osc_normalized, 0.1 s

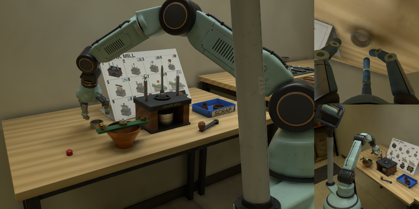R 598 338 60, 41 -3 -91, 15 99 3, 53, tips 0 -73 147, 13 8 147, -13 7 147. Base. Camera -423 622 431, 82 -48 -31, -51 -86 -1

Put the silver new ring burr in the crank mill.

[0.006, 0.003, -0.067, 0.000, 0.000, 0.000, 0.26, 0.000, 0.000, 0.000, 0.000, 0.000, 0.000, 0.000, 0.000, 0.000, 0.000, 0.000, 0.000]
